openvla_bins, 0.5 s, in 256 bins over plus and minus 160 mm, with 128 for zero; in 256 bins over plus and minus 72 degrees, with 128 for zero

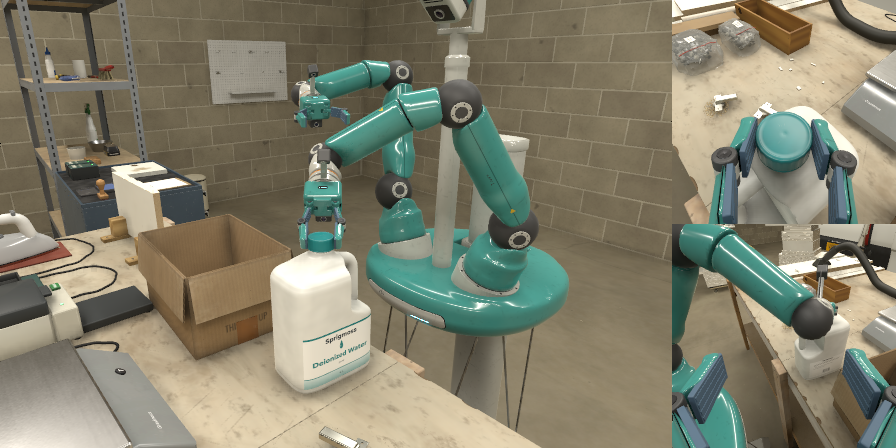R -23 -246 1105, 29 50 -81, -96 12 -27, 96. L -26 26 809, -2 70 -72, -100 0 2, 46. Camera 559, 0 -94 -33

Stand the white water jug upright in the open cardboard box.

128 128 128 128 128 128 255 127 105 119 129 128 128 97
